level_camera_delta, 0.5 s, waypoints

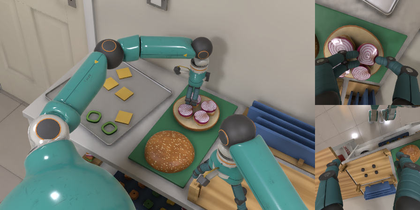R 185 885 522, 0 100 0, -63 0 78, 126, tips 0 -75 146, 12 74 147, -12 74 147. L 176 1107 1042, 0 100 1, 31 0 95, 33, tips 0 25 130, 12 -26 131, -12 -24 130. Base. Camera 1168, 3 74 67, 100 -4 0

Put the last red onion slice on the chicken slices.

R500500500 L500502500500500500508t500506501i500496502m500493503
